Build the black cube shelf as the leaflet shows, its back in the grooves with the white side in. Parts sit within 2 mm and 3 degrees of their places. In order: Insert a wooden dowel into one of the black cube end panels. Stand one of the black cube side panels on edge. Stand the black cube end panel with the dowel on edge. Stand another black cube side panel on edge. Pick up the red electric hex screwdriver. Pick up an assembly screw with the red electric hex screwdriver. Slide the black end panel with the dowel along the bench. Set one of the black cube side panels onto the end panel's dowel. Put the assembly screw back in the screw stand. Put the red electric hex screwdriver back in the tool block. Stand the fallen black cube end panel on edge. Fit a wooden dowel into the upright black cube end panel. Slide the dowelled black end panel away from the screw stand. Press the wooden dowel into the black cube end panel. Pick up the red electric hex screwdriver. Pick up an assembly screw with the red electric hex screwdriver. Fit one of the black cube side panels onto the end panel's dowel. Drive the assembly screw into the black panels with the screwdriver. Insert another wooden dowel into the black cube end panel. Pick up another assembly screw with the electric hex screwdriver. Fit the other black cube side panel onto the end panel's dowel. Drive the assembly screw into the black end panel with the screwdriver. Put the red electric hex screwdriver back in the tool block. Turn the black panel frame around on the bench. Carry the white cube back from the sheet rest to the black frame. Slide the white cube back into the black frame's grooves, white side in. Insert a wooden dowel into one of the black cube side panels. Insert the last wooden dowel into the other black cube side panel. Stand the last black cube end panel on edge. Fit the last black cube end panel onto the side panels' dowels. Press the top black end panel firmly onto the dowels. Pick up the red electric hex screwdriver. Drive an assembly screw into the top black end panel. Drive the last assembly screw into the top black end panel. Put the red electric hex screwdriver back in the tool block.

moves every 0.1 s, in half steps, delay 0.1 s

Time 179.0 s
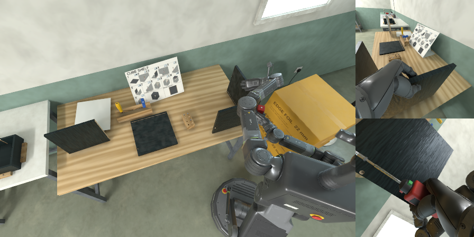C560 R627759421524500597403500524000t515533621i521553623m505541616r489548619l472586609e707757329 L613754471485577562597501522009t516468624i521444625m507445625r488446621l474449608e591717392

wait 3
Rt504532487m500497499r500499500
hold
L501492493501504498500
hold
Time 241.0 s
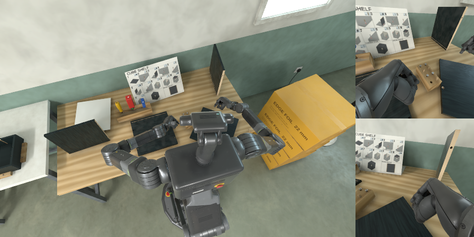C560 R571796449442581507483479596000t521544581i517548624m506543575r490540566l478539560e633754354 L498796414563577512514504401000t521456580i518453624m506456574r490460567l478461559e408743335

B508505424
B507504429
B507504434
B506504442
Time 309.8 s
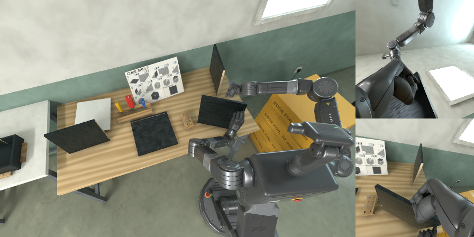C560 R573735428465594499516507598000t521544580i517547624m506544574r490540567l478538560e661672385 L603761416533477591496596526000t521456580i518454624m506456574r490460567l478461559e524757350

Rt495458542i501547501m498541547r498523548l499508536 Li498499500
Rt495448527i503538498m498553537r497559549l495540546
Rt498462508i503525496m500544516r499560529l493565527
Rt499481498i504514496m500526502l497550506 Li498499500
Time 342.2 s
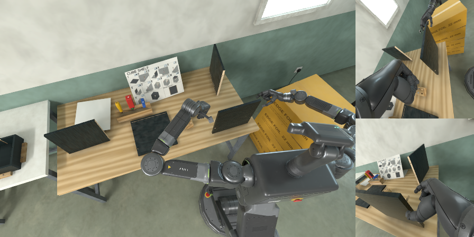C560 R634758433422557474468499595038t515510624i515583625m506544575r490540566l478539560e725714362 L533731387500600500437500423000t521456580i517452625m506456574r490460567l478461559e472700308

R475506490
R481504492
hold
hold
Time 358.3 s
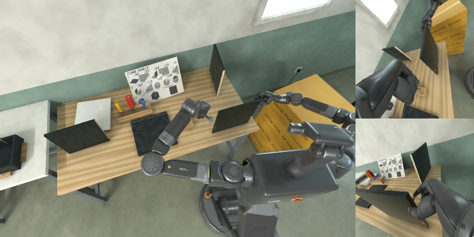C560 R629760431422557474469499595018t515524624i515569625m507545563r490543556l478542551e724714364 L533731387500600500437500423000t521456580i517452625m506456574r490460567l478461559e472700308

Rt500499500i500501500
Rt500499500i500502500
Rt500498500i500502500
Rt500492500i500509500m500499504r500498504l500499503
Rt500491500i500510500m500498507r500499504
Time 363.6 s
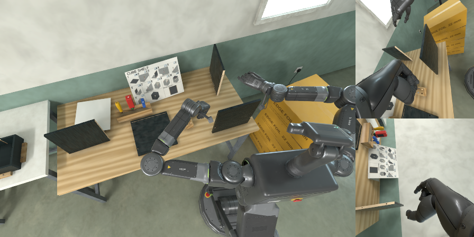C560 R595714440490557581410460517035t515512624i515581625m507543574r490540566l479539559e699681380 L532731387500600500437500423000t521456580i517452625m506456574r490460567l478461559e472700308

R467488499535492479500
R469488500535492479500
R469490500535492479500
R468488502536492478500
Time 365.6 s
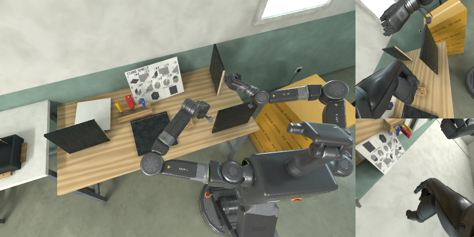C560 R576707442488500599401500488035t515512624i515581625m507543574r490540566l479539559e679679386 L532731387500600500437500423000t521456580i517452625m506456574r490460567l478461559e472700309

hold
Rt500497501i500504501m499500504r500500501
Rt500490501i502512501m499502520r500499514l501498505
Rt500482500i504516500m498522541r498511539l500500526
Rt500480498i505518498m498555543r495546553l497523545
Ri504513498m499553527r497563538l492559538
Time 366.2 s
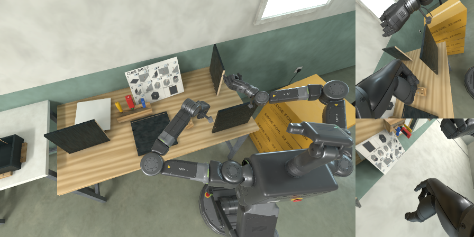C560 R576707442488500599401500488046t515506625i516590626m506543589r490538576l480537563e679679386 L532731387500600500437500423000t521456580i517452625m506456574r490460567l478461559e472700309

Rm500538508r499552513l491562514
Rm500517500r502522499l496539495
Rt500499500m500507499r501509498
Rl501505497
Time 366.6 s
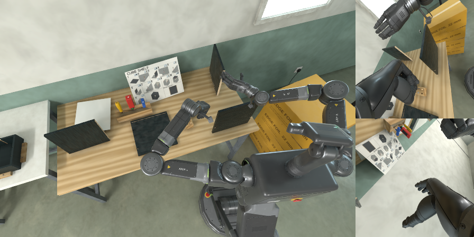C560 R576707442488500599401500488096t515489623i521605624m504604626r487602622l471600605e679679386 L532731387500600500437500423000t521456580i517452625m506456574r490460567l478461559e472700309

hold
hold
hold
B500501500
B501506502
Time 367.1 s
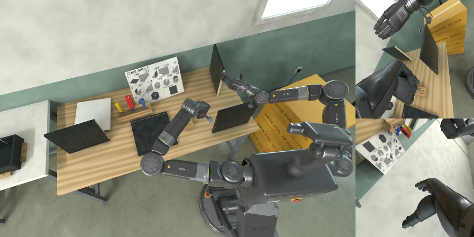C560 R576707442488500599401500488096t515488623i521605624m504606625r487606621l472603603e679679386 L532731387500600500437500423000t521456580i517452625m506456574r490460567l478461559e472700309

B503512503
R498498499 B505519505
B506526507
B507533509
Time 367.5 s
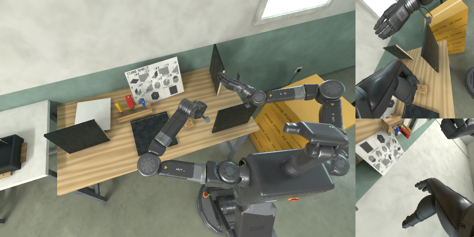C560 R570706442487500599401499487096t515488623i521605624m504606625r487606621l472603603e674679387 L527730387500600500437500422000t521456580i517452625m506456574r490460567l478461559e467700308

B509538510
B510543511
B511547513
B511552514
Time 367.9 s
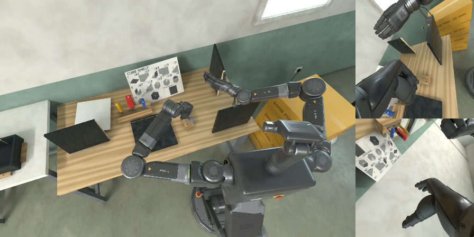C560 R548707443484500599401500484096t515488623i521605624m504606625r487606621l472603603e657679391 L507731387500600500440500420000t521456580i517452625m506456574r490460567l478461559e452700306

B512556515
B513560515
B514562516
B514563517
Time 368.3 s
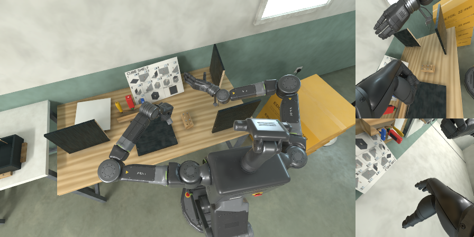C560 R518707443479500598402500479096t515488623i521605624m504606625r487606621l472603603e630679396 L479731385500600500443500418000t521456580i517452625m506456574r490460567l478461559e428700302

B514564517
B514564517
B514564517
B514563517
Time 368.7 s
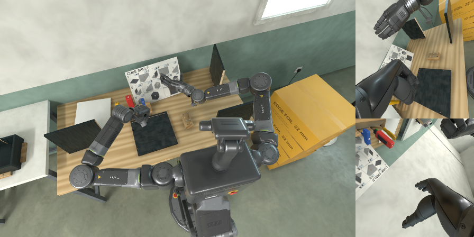C560 R484707442475500597403500475096t515488623i521605624m504606625r487606621l472603603e598679399 L448731381500600500447500415000t521456580i517452625m506456574r490460567l478461559e402700296

B514561516
B513559515
B512555515
B511551514
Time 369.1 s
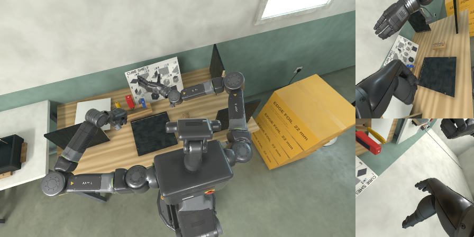C560 R452707439470500595405500470096t515488623i521605624m504606625r487606621l472603603e568679402 L419731377501600500451500413000t521456580i517452625m506456574r490460567l478461559e376700289

B511547513
B510542511
B508536509
B507531508
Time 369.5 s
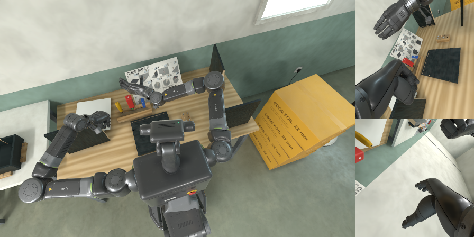C560 R428707435467500594406500467096t515488623i521605624m504606625r487606621l472603603e544679403 L397731372500600500454500411000t521456580i517452625m506456574r490460567l478461559e357700283

B506524506
B504518505
B502511503
L506496499
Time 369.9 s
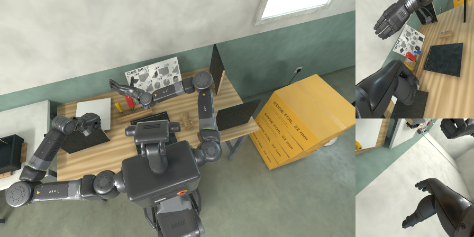C560 R417707433465500594406500465096t515488623i521605624m504606625r487606621l472603603e531679403 L387731370501600500456500410000t521456580i517452625m506456574r490460567l478461559e346700280

hold
hold
hold
hold
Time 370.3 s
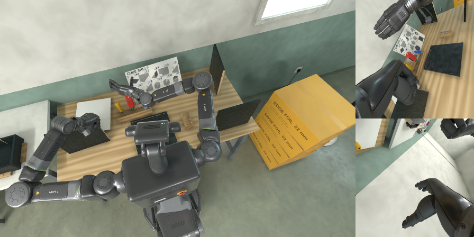C560 R417706433465500594406499465096t515488623i521605624m504606625r487606621l472603603e530679402 L387730370500600500456500410000t521456580i517452625m506456574r490460567l478461559e345700279

hold
hold
hold
hold
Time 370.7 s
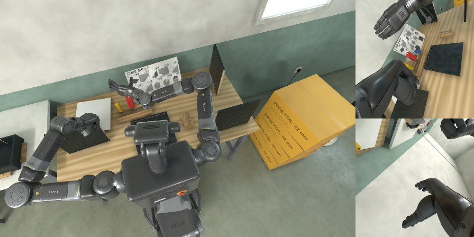C560 R416707433465500594406500465096t515488623i521605624m504606625r487606621l472603603e529679402 L386731369501600500456500410000t521456580i517452625m506456574r490460567l478461559e345700279

R504520498t500507501i500497501m500497500r500497500l500497502
R501546498t500509501i500492501m500491500r500491500l500496502
R498578499t500508501i500495501m500494500r500495500l500496502 L501498498
R499594502t500505500m500495500r500495500e483568512
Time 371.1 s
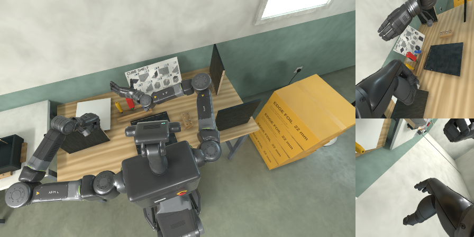C560 R416712433465500594406500465088t515496624i521598627m504600625r487600621l472599605e529682403 L386731369500600500456500410000t521456580i517452625m506456574r490460567l478461559e345700279

R500608500t500502500m500496500r500496500e481574511
R500608500i500504498
R500608497i500504498l500499501
R500606500i500504498e483578499
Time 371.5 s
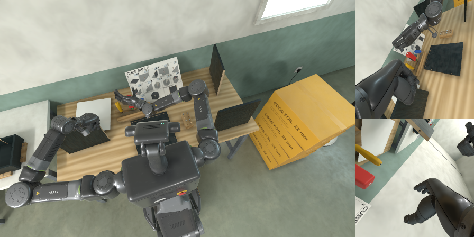C560 R415733433465500594406500465082t515498624i521595627m504596625r487596621l472598606e526696405 L386731370500600500456500410000t521456580i517452625m506456574r490460567l478461559e345701279

R500608500t500503500i500508498m500499500l500498501e477576494
R500606500t500511501i500504499m500497500
R500608497500502500500t500499500i500503498m500499500
R500608500t500496500i500499499m500501500e478578482
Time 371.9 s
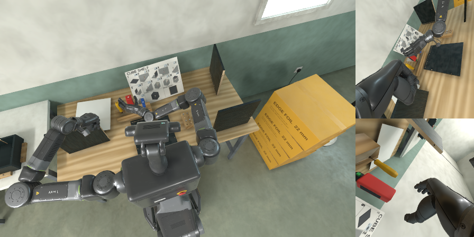C560 R414754433465500594406500465077t515504625i521599626m504594625r487596621l472596607e523712404 L386731370500600500456500410000t521456580i517452625m506456574r490460567l478461559e345700279

R498608499i500498499e480584476
R498604499t500501500i501500500m500500501e487588472
R501588498t500499500i500497500m500500501
R501564498t500499500m500500499
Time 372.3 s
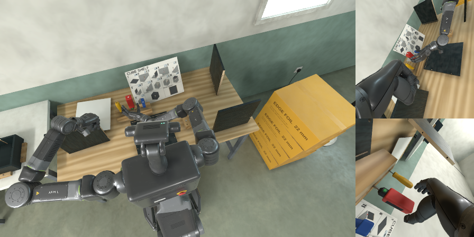C560 R414773433466500594406500466082t515499625i521597625m504595625r487596621l472596607e519728400 L386731369500600500456500410000t521456580i517452625m506456574r490460567l478461559e345701279

R503532500m500500499
R501512498
hold
hold
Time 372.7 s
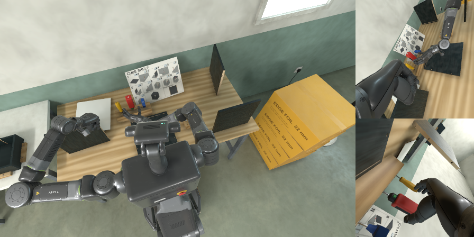C560 R414782434466500594406500466081t515498625i521595625m504595625r487596621l472596607e518735397 L386731369500600500456500410000t521456580i517452625m506456574r490460567l478461559e345701279

hold
hold
hold
R502496501
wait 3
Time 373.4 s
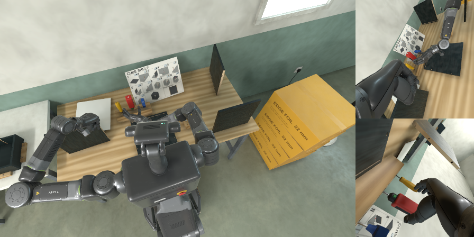C560 R414781434466500594406500466081t515498625i521595625m504595625r487596621l472596607e518735397 L386731369500600500456500410000t521456580i517452625m506456574r490460567l478461559e345701279

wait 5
R498498509
R492498522500502500500
R488496537500504500500
R485498547500506500500
R484498551e467494494
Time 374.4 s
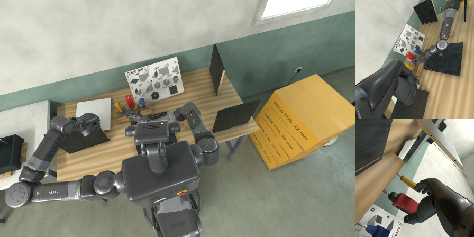C560 R412781438467500594406500467081t515498625i521595625m504595625r487596621l472596607e516735397 L386731369500600500456500410000t521456580i517452625m506456574r490460567l478461559e345701279

R484498554
R484496554
R487498551
R486498546
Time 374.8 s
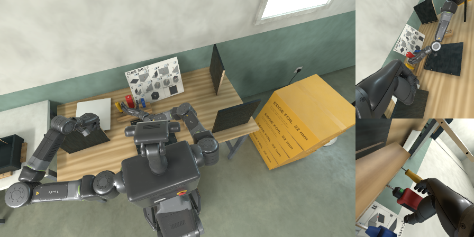C560 R409781447469500595405500469081t515498625i521595625m504595625r487596621l472596607e510735395 L386731370500600500456500410000t521456580i517452625m506456574r490460567l478461559e345700279

R490496538
R492498529
R495496522
hold
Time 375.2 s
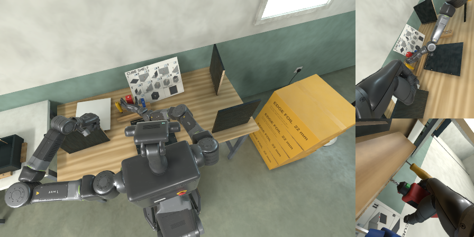C560 R406781456469500595405500469081t515498625i521595625m504595625r487596621l472596607e504735393 L386731370500600500456500410000t521456580i517452625m506456574r490460567l478461559e345700279

R502496504
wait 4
Rt500502500i500497500m500497500r500497500l500498501
Rt500504500i500495500m500495500r500495500l500496502
Rt500504500i500495500m500495500r500495500l500496502
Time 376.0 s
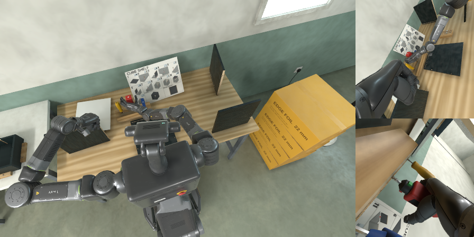C560 R405781458469500595405500469081t515498625i521595625m504595625r487596621l472596607e503735392 L386731369500600500456500410000t521456580i517452625m506456574r490460567l478461559e345700279

Rt500504500i500495500m500495500r500495500l500496501
Rt500504500i500495500m500495500r500495500l500496501
Rt500504500i500495500m500495500r500495500l500496500
Rt500504500i500495500m500495500r500495500l500503499
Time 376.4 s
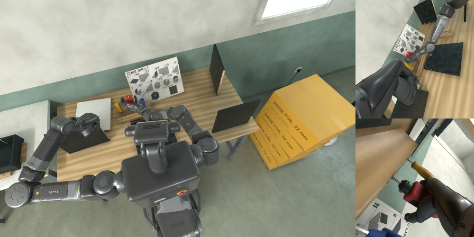C560 R405781458469500595405500469068t515504625i521587625m504587625r487588621l473587610e503735392 L386731369500600500456500410000t521456580i517452625m506456574r490460567l478461559e345700279

Rt500504500i500495500m500495500r500495500
Rt500504500i500495500m500495500r500495500
Rt500504500i500495500m500495500r500495500
Rt500504500i500495500m500495500r500495500
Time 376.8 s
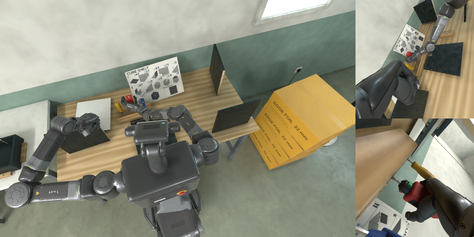C560 R405781458469500595405500469058t515508625i521581625m504582625r487582621l473587610e503735392 L386731369500600500456500410000t521456580i517452625m506456574r490460567l478461559e345700279

Rt500504500i500495500m500496500r500495500
Rt500504500i500495500m500496500r500495500
Rt500504500i501495500m500496500r500495500
Rt500504500i501495500m500496500r500495500
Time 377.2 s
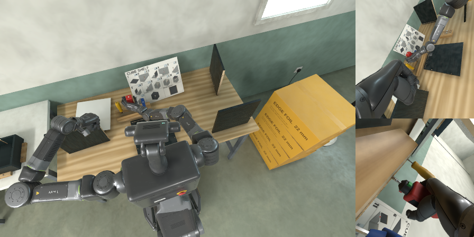C560 R405781458469500595405500469046t515514625i520574625m504575625r488575621l473588609e503735392 L386731369500600500456500410000t521456580i517452625m506456574r490460567l478461559e345700279

Rt500505500i500495500m500496500r500495500
Rt500505500i500495500m500496500r500495500
Rt500505500i500495500m500496500r500495500
Rt500499500i500495500m500496500r500495500
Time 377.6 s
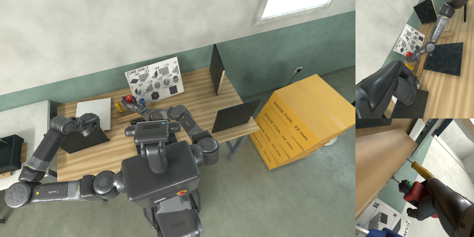C560 R406781458469500595405500469035t515519625i521568625m504570625r488569621l473588609e503735392 L386731370500600500456500410000t521456580i517452625m506456574r490460567l478461559e345700279

Rt500498500i500495500m500496500r500495500
Ri500495500m500496500r500495500
Ri500495500m500496500r500495500
Ri500495500m500496500r500495500
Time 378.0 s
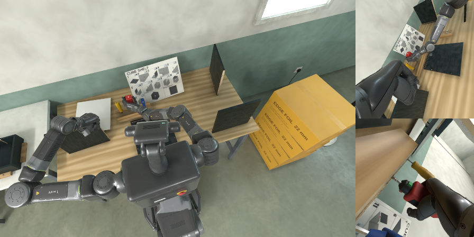C560 R405781458469500595405500469030t515518625i521561625m504565625r488563622l473589609e503735392 L386731369500600500456500410000t521456580i517452625m506456574r490460567l478461559e345700279

Ri500495500m500496500r500495500
Ri500499500m500496501r500495500
Rm500496501r500495500
Rm500495500r500495500
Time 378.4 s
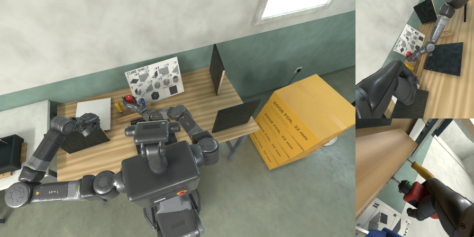C560 R405781458469500595405500469025t515518625i521557626m504560625r488557622l473589609e503735392 L386731369500600500456500410000t521456580i517452625m506456574r490460567l478461559e345700279

Rm500494500r500496500
Rm500494500
Rt501512498i499494498m500498498r500498500
Rt502531492i499485494m500495496l500501500
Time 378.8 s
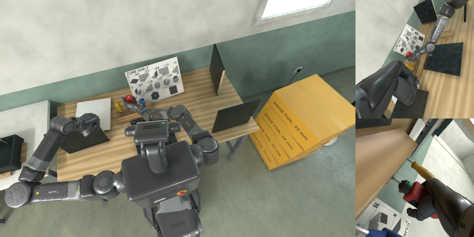C560 R405781458469500595405500469022t515518625i521558626m504553626r488552622l473589609e503735392 L386731369500600500456500410000t521456580i517452625m506456574r490460567l478461559e345700279

Rt504544482i499477489m500492494l500499500
Rt504539481i498476487m501491495r501490495
Rt504534484i499477488m501495497r502488494l500498501
Rt504530486l500497501
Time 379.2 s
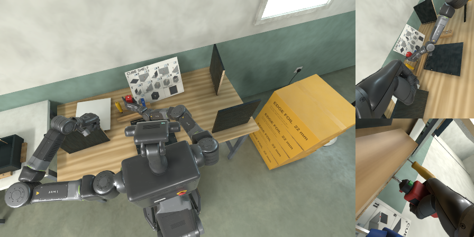C560 R406781458469500595405500469000t516535620i520553623m505545620r487551622l472588609e503735392 L386731370500600500456500410000t521456580i517452625m506456574r490460567l478461559e345700279

Rt504531486i499479490r501492496
Rt503532485i499480491r500494497l500499500
hold
hold
Ri499478489r502493497l501499500
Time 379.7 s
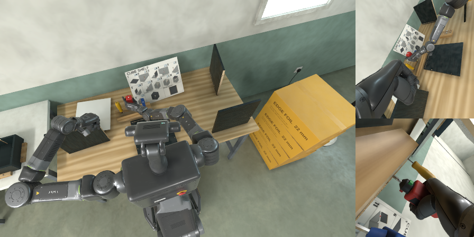C560 R406781458469500595405501469000t516534621i520553623m505543619r487549620l472586610e503735393 L386731370500600500456500410000t521456580i517452625m506456574r490460567l478461559e345700279

hold
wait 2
Rt503531486i498480490m500499499r500494497
hold
hold
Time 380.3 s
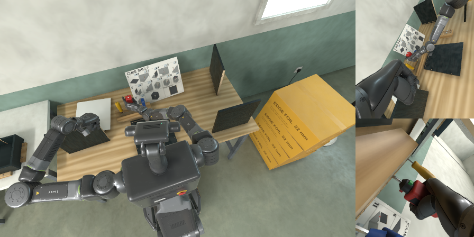C560 R405781458469499595405500469000t516534621i521552622m505543619r488549620l473586610e503735392 L386731370500600500456500410000t521456580i517452625m506456574r490460567l478461559e345700279

R501484498
R501466498i498481491m500499499
R501442498
R503428497e526452529
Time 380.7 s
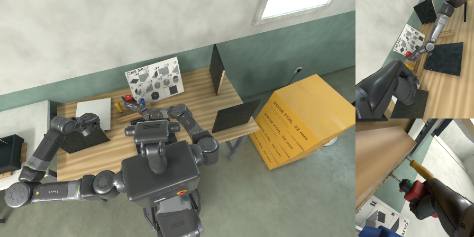C560 R405779458469499595405500469000t516534621i521552622m505543618r488549620l473586610e504734393 L386731370500600500456500410000t521456580i517452625m506456574r490460567l478461559e345700279

R503420497
R501422498
R503432500
R503444500t502530487m500498499l501500500
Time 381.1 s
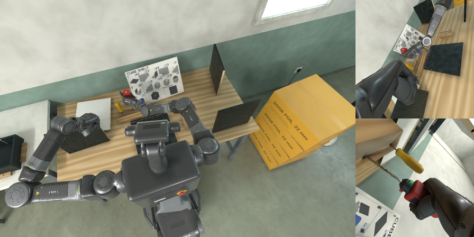C560 R405764458468499595405500468000t516534620i521552623m505543618r488548620l473586610e509725399 L386731369500600500456500410000t521456580i517452625m506456574r490460567l478461559e345700279

R503466500
R503482500
R503496500498500499500i498482492m499501501l501501500
R503496500
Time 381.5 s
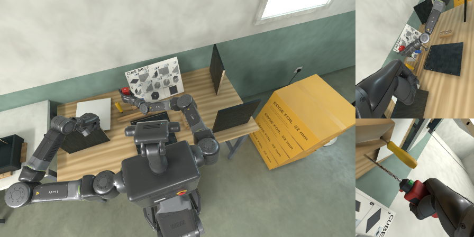C560 R405759458469500595405500469000t516534621i521552623m506543618r488548620l473587610e511721400 L386731370500600500456500410000t521456580i517452625m506456574r490460567l478461559e345700279

hold
R515498491500502500500r501495498l501501500
R535498479500506500500e524490509
R560498464500512500500e546484514
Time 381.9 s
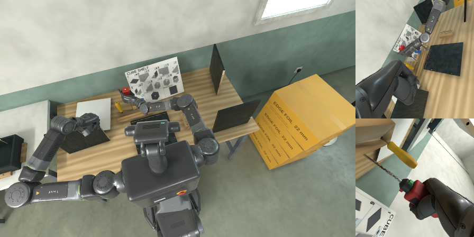C560 R407759457469500595405500469000t516534620i522552623m505544619r488549620l473590609e511721401 L386731370500600500456500410000t521456580i517452625m506456574r490460567l478461559e345700279

R583496451500518500500t501530488i497482492l501500500e560484515
R598496443498522499500e567490513
R605498440498524499500e568496508
R605498440500524500500l501501500e563500505
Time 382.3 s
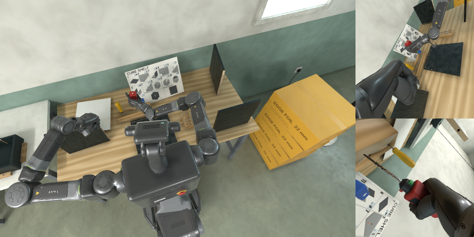C560 R420759449479500598402500479000t516533621i522553623m505544619r488549620l473591608e522718403 L386731370500600500456500410000t521456580i517452625m506456574r490460567l478461559e345700279

R603500439500524500500e561506501
R603498439500524500500e557510497
R603498439500524500500e553514494
R603498439502524501500e550518492
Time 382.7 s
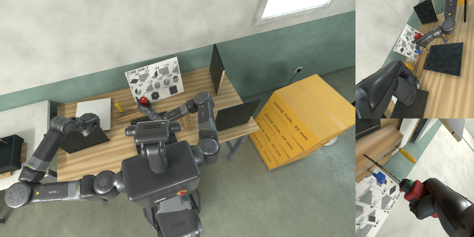C560 R442759437495500600400501495000t516533621i522553623m505544619r488549620l473592608e535719404 L386731370500600500456500410000t521456580i517452625m506456574r490460567l478461559e345700279

R603498439502524501500e549520491
R605498443500524500500t500529488e548520488
R607498447500526500500e547520486
R609500464500528500500e549518483
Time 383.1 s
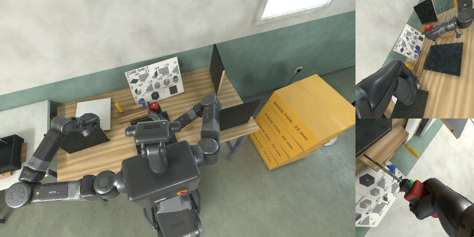C560 R462759426510500599401501510000t516533621i522553623m505544619r488549620l473592608e545722402 L386731369500600500456500410000t521456580i517452625m506456574r490460567l478461559e345701279

R611500490502530501500e555510483
R610500522503532500500l502501499e558500482
R605498549503534500500e557492484
R601498563500534500500e552486483
